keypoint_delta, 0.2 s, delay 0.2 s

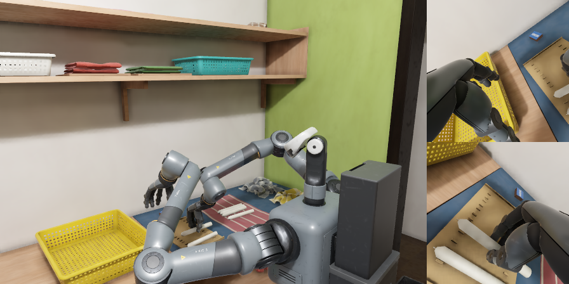R -84 608 1183, -1 100 1, -67 -1 74, 13, tips 17 30 124, 25 60 125, 6 60 125, -14 58 121. L -191 462 1059, 0 100 0, 69 0 -73, 96, tips 17 13 122, 29 -106 123, 6 -107 125, -18 -107 121. Base. Camera 663, 0 20 98, 100 2 0

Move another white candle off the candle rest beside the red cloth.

R520495514490499510508500491t501511497i500494498m500497499r500498499 L500500500 B500500500
